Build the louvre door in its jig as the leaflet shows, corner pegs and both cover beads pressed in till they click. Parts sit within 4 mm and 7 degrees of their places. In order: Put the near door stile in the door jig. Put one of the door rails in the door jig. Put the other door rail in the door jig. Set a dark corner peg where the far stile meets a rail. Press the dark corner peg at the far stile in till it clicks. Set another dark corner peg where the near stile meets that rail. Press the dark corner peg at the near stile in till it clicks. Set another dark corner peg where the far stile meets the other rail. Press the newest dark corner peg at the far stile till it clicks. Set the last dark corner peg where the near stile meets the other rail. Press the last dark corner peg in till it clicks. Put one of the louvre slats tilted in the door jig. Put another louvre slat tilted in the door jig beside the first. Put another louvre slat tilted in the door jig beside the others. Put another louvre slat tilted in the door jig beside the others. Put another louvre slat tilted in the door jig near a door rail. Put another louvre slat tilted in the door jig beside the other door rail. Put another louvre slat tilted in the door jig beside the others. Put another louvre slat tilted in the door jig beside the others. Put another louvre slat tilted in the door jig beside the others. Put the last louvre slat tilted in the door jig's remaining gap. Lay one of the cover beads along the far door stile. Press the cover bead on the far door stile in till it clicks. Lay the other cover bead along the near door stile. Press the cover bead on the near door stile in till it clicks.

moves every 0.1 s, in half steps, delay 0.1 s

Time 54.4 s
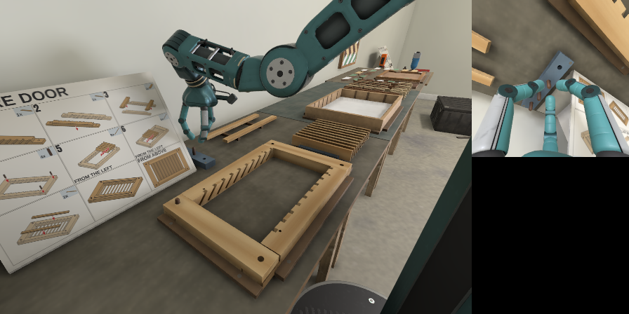C529 R469568413489599494439488422024t500480652i517510652m483510652e522510371

R487514494
hold
R500500500502500501500
hold
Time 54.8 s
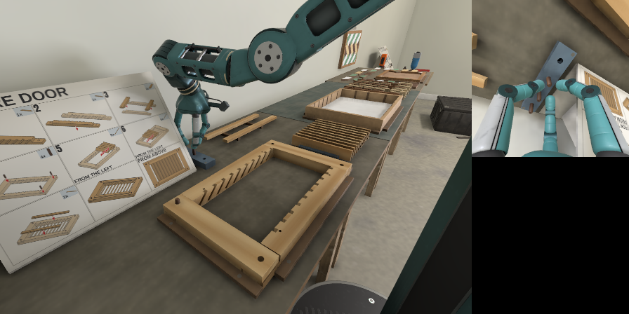C529 R467571412489599494436488424024t500480652i517510652m483510652e521509371

hold
hold
R500510500
R500520500t500503500i498499500m502499500
